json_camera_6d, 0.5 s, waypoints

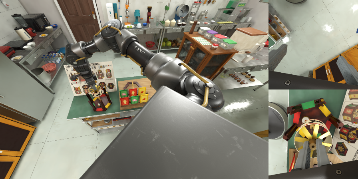R -303 -13 684, 1 63 78, -51 -67 54, 14. L -595 235 124, 0 63 78, -65 59 -48, 110. Base. Head -49 51. Camera 743, 0 -63 -78
{"right": {"position": [-0.303, -0.013, 0.684], "rotation": [-0.857, 0.408, -0.315, -0.515, -0.665, 0.541], "gripper": 0.014}, "left": {"position": [-0.595, 0.235, 0.124], "rotation": [0.760, 0.506, -0.408, -0.650, 0.591, -0.478], "gripper": 0.110}, "base": [0.000, 0.000, 0.000], "head": [-0.863, 0.892]}

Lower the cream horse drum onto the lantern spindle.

{"right": {"position": [-0.309, 0.026, 0.727], "rotation": [-0.855, 0.406, -0.322, -0.519, -0.667, 0.536], "gripper": 0.000}, "left": {"position": [-0.594, 0.234, 0.124], "rotation": [0.760, 0.506, -0.408, -0.650, 0.591, -0.478], "gripper": 0.110}, "base": [0.000, 0.000, 0.000], "head": [-0.862, 0.891]}
